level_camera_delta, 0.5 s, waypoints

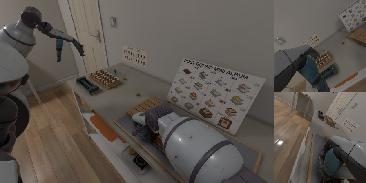R -1 561 456, -2 100 3, -41 -4 91, 4, tips 24 39 133, 27 73 136, 9 54 92. L -423 270 823, 0 100 0, -76 0 -65, 119, tips 21 14 152, 30 -130 154, 6 -130 154. Base. Camera 1353, -2 55 83, 100 3 0

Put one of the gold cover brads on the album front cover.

R500494500500500500496t500504498i501494497m500500494 L500500500 B500500500
